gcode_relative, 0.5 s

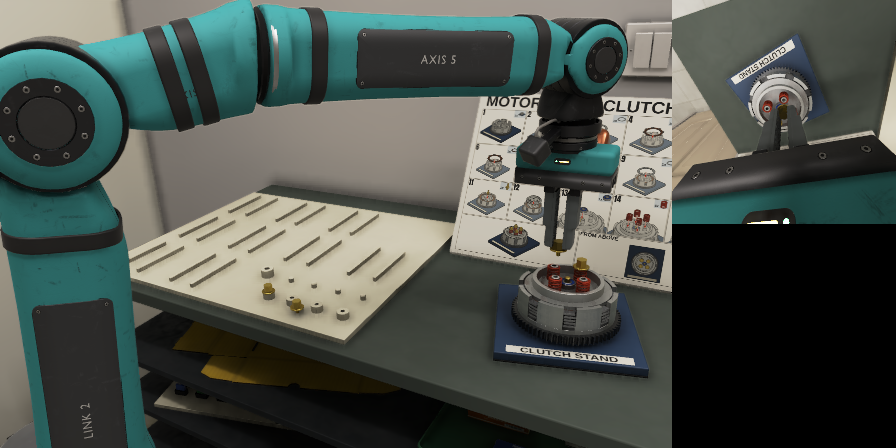R 442 -456 1004, 0 0 -100, 21 98 0, 11. Camera -292 -443 1312, 86 35 -37, 35 -94 -6

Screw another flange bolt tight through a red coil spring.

G91 G1 X1.1 Y-18.9 Z-25.4 A0.0 B-0.4 C4.9 S0.0
